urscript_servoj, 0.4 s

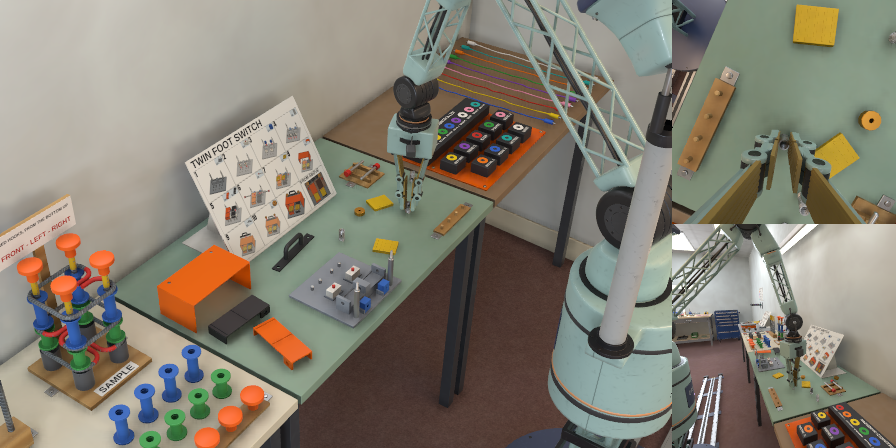R joints 14 42 120 -1 18 -122, 668 -157 41, 0 0 -100, 94 33 0, 14. Torso joints 154. Base. Camera -326 1623 1443, 46 -66 -59, -82 -57 1
servoj([0.2398, 0.7369, 2.0933, -0.0115, 0.3115, -2.1345])
rq_move(234)
set_torso([0.154])
set_base([0.000, 0.000, 0.0000])

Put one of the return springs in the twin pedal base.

servoj([0.2270, 0.7109, 2.0955, -0.0108, 0.3356, -2.1310])
rq_move(238)
set_base([0.000, 0.000, -0.0001])
